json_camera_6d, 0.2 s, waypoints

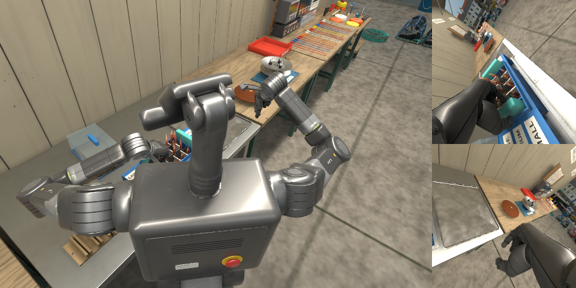R 174 -135 1094, -8 73 68, 3 -68 73, 14, tips 15 27 124, 15 67 125, 6 44 74, -10 40 66, -21 39 59. L -226 77 992, -26 60 76, -58 54 -62, 19, tips 15 -22 124, 15 -70 126, 7 -42 70, -10 -41 62, -22 -39 56. Base. Camera 1753, 7 -73 -68
{"right": {"position": [0.174, -0.135, 1.094], "rotation": [-0.997, -0.074, -0.033, 0.026, -0.680, 0.732], "gripper": 0.014, "thumb": [0.015, 0.027, 0.124], "index": [0.015, 0.067, 0.125], "middle": [0.006, 0.044, 0.074], "ring": [-0.010, 0.040, 0.066], "little": [-0.021, 0.039, 0.059]}, "left": {"position": [-0.226, 0.077, 0.992], "rotation": [0.776, 0.597, -0.204, -0.575, 0.537, -0.617], "gripper": 0.019, "thumb": [0.015, -0.022, 0.124], "index": [0.015, -0.070, 0.126], "middle": [0.007, -0.042, 0.070], "ring": [-0.010, -0.041, 0.062], "little": [-0.022, -0.039, 0.056]}, "base": [0.000, 0.000, 0.000]}

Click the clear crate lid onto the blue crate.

{"right": {"position": [0.174, -0.135, 1.093], "rotation": [-0.997, -0.073, -0.032, 0.027, -0.681, 0.732], "gripper": 0.014, "thumb": [0.015, 0.027, 0.124], "index": [0.015, 0.067, 0.125], "middle": [0.006, 0.044, 0.074], "ring": [-0.010, 0.040, 0.066], "little": [-0.021, 0.039, 0.059]}, "left": {"position": [-0.226, 0.068, 0.985], "rotation": [0.776, 0.597, -0.204, -0.575, 0.537, -0.617], "gripper": 0.019, "thumb": [0.015, -0.023, 0.124], "index": [0.015, -0.071, 0.126], "middle": [0.006, -0.043, 0.074], "ring": [-0.010, -0.041, 0.063], "little": [-0.021, -0.040, 0.057]}, "base": [0.000, 0.000, 0.000]}
